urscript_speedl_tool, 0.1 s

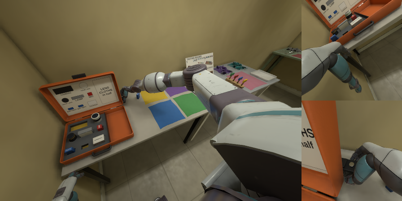R -275 672 708, -48 85 -22, -41 0 91, 67, tips 21 14 153, 30 102 155, 6 102 154. L -381 720 41, -1 100 0, 43 0 -90, 119, tips 21 14 152, 30 -130 154, 6 -130 154. Base. Head -32 45. Camera 1523, 0 71 71, 100 0 0

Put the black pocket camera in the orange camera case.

speedl(in_tool([0.000, 0.000, 0.000, 0.00, 0.00, 0.00]), a=5) # right
rq_move(111) # right
set_thumb([0.000, 0.000, 0.000]) # right
set_index([0.000, 0.000, 0.000]) # right
set_middle([0.000, 0.000, 0.000]) # right
speedl(in_tool([0.000, 0.000, 0.000, 0.00, 0.00, 0.00]), a=5) # left
rq_move(0) # left
set_thumb([0.000, 0.000, 0.000]) # left
set_index([0.000, 0.000, 0.000]) # left
set_middle([0.000, 0.000, 0.000]) # left
set_base([0.000, 0.000, 0.00])
set_head([0.00, 0.00])
